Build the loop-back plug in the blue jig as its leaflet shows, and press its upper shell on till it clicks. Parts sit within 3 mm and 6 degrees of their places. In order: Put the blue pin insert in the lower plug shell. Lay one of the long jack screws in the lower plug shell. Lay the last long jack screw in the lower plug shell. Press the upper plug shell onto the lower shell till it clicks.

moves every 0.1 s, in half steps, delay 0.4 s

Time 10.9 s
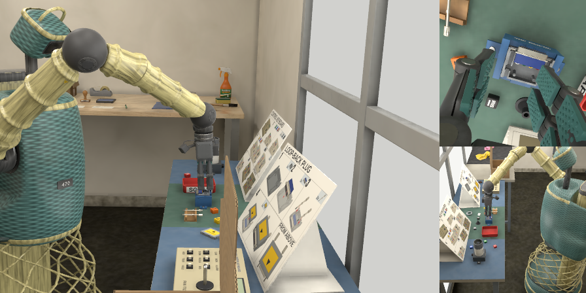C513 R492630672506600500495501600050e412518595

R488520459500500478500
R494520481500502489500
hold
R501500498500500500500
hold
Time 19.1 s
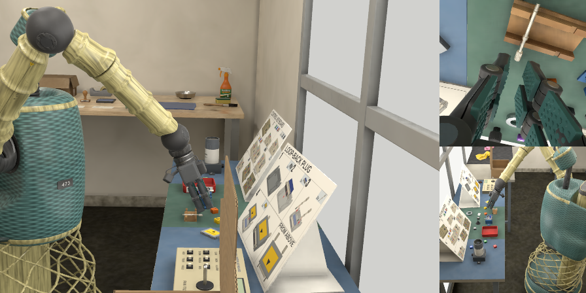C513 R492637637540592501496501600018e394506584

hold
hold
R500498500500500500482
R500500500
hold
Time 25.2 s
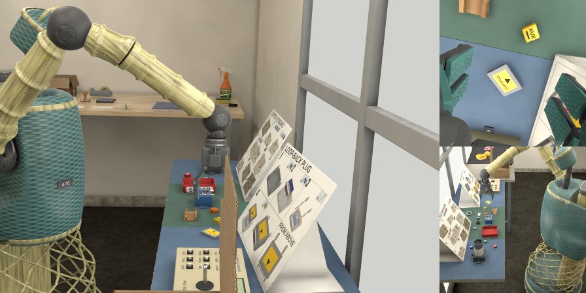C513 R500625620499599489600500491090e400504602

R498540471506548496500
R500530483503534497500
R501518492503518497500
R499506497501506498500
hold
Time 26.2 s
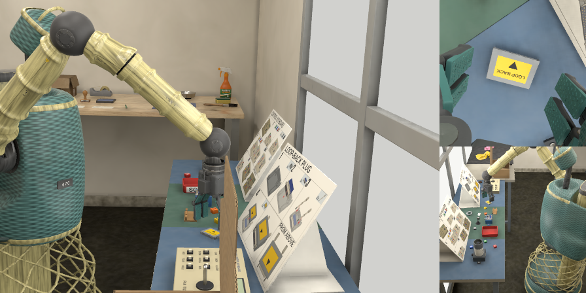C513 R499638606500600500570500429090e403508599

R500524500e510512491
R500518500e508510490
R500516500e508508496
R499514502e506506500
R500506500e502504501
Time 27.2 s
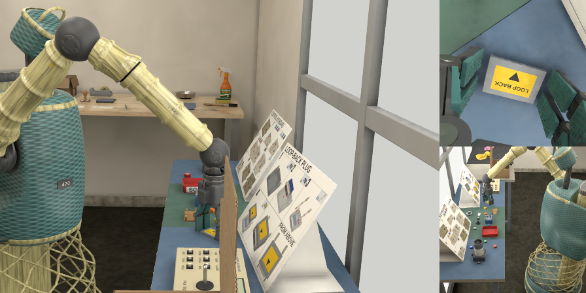C513 R499646607500600500570500429073e406511599

R500498500500500500460
R500500500500500500490
R500500500500500500490
R499500502500500500490
hold
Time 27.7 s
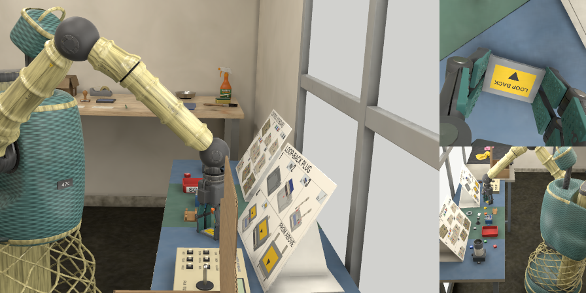C513 R499646607500600500570500429059e406511599

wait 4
R500478500500498500500
R499458502500494500500
R499448515500482500500
R498450527500466500500
R497448535500452500500e477486481
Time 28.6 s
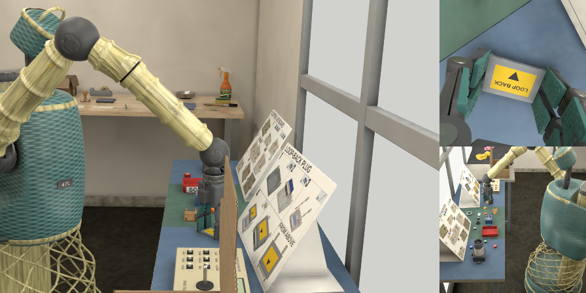C513 R499646607500600500570500429059e406511599

R496444544502442501500e478490473
R496452550500440500500e485494477
R497462559500438500500
R495474564499436502500
R495482564500438500500
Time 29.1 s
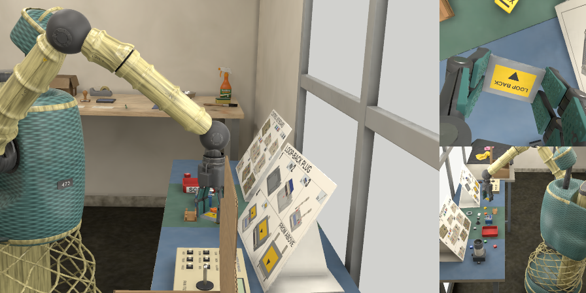C513 R499633612500600500586500449059e400506597

R495488569502438501500e509514486
R495490571502436501500e514518486
R495496571500438500500e517518494
R495498575500438500500e520518499
R495500577500438500500e523520502
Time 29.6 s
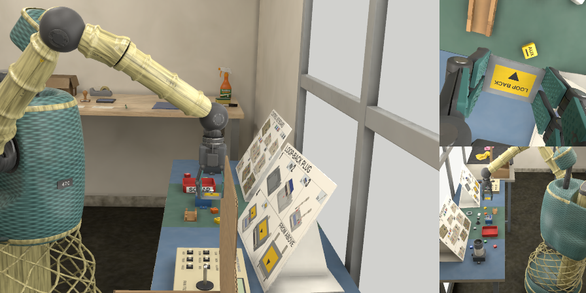C513 R498623628500600499600500506059e398505594

R495500575500438500500e525522503
R493504574502438501500
R494508573502438501500
R496512567500438500500
R495516564500438500500e532534506
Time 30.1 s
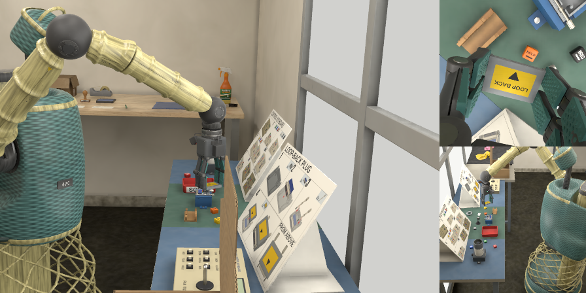C513 R496622648500600499578500562059e403510593

R495522558500440500500e534538500
R498528546500446500500e532536501
R497528531500460500500
R497526518500474500500
R499514508502486501500
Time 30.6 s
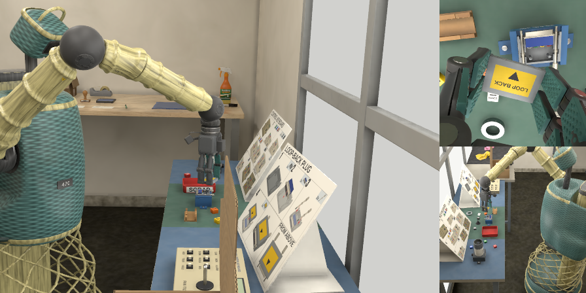C513 R495624668500600499528501596059e411518595

R499504502
hold
hold
R487506501
R477514500500502500500
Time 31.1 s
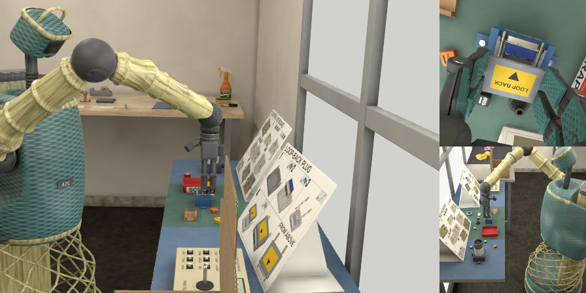C513 R494631676500600500495500600059e417525596

R481516499
R489516500
R496514500
R500510500
R500510500e504508495
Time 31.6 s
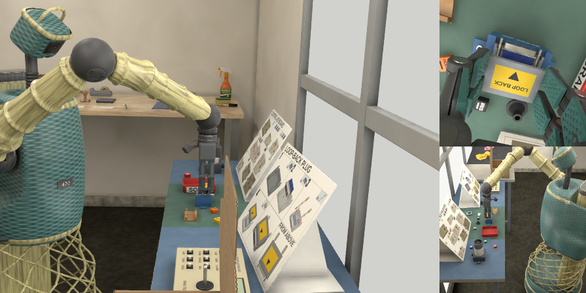C513 R492632676500600500495500600059e417524595

R500512500
R500514500
R500520500
R500524500
R500530500
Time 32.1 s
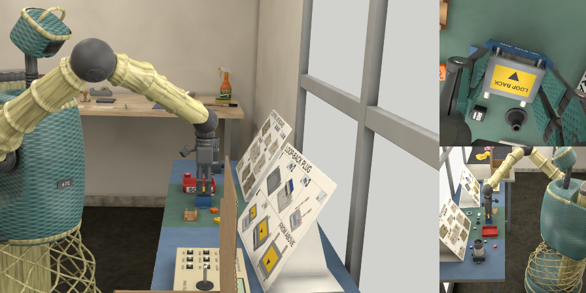C513 R490636676500600500496500600059e417525595

hold
hold
R500520500
R500512500
R500502500
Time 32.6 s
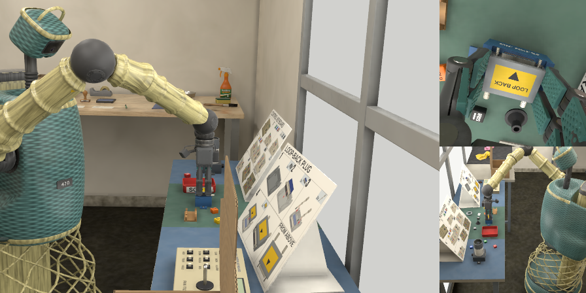C513 R490636676500600500496500600059e418525595

R500496500
R500494500
hold
hold
R500500500
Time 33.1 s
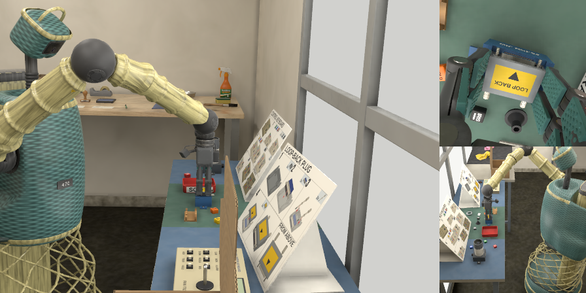C513 R490636676500600500496500600059e417525595

hold
R498502499
R498504499500500500515e502506494
hold
R500502500
hold
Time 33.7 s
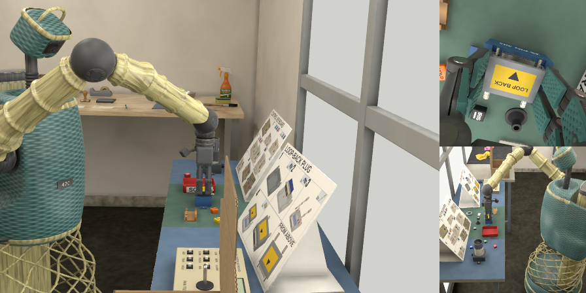C513 R490635676500600500496500600059e417524595

R499498502
R500480500
R498462499500500500538
R489448500
R481442499e475474488
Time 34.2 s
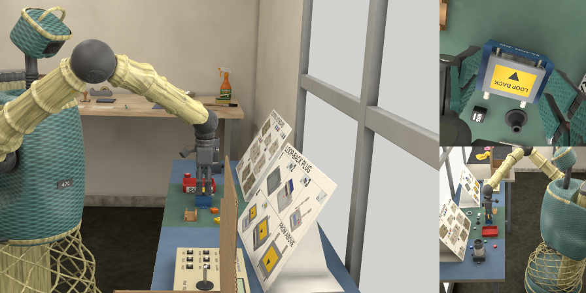C513 R490636676500600500496500600074e417525595

R472438500e468470482
R465442497e465468485
R468456499500500500500e470474489
R479470499e479484492
R491488501e493494495
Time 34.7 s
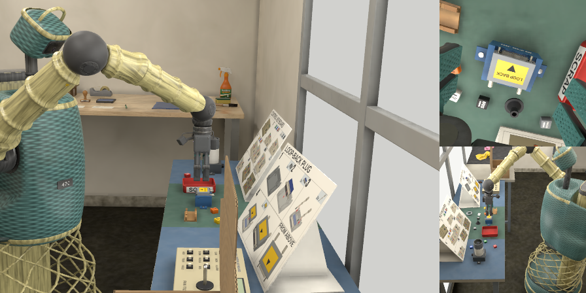C513 R487623676500600500496500600112e413520594

hold
R500500500
hold
hold
hold
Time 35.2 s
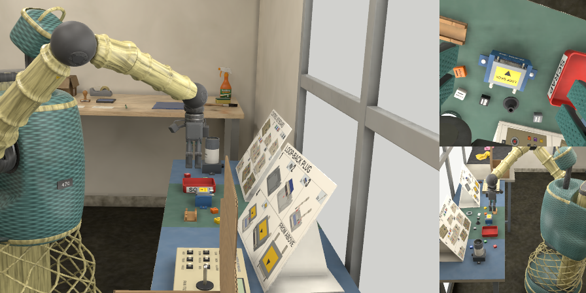C513 R481614675500600500496500600112e406514591

hold
hold
hold
hold
hold
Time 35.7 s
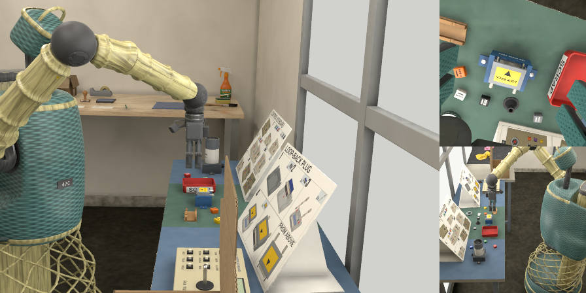C513 R481615675500600500496500600112e406514591

hold
hold
hold
hold
hold
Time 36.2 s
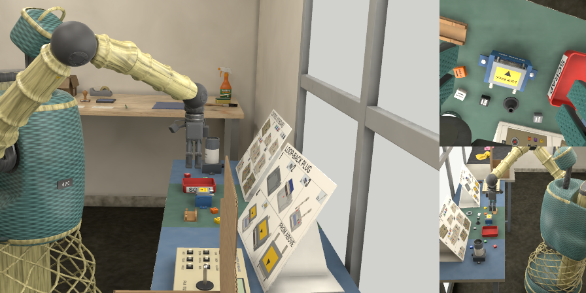C513 R481615675500600500496500600112e406514591

done
